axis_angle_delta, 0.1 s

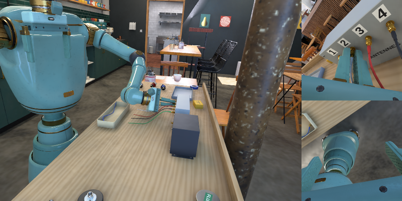R 385 -224 1161, 0 0 -100, 0 -100 0, 110. L 622 224 921, 76 62 -20, 17 -48 -86, 8. Base. Camera 947 -591 1255, -45 82 -35, 87 50 5

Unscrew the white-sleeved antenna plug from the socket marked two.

right position: 0.0 0.0 0.0
left position: 0.0 0.0 0.0; rotation: -0.94 -0.35 0.00 12.3; gripper: 0.5
base: 0.0 0.0 0.0
